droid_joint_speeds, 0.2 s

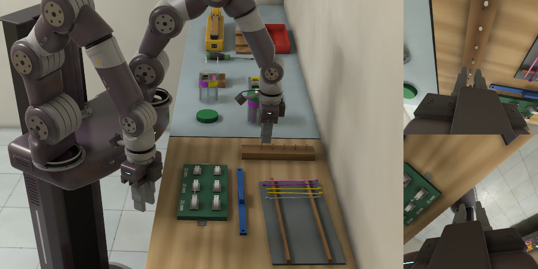R joints -5 -7 35 123 0 28 4, 306 -167 117, 0 0 -100, 0 -100 0, 24. L joints 25 23 22 108 -4 30 9, 371 342 69, -5 2 -100, 50 -87 -4, 20. Torso joints 658. Base. Camera 1016 -1020 920, -47 73 -49, 84 54 0

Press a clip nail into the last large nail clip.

[0.00, 0.00, 0.00, 0.00, 0.00, 0.00, 0.00, 0.74, 0.00, -0.02, 0.01, 0.02, 0.00, -0.01, 0.01, 0.79, 0.000, 0.000, 0.000, 0.00]
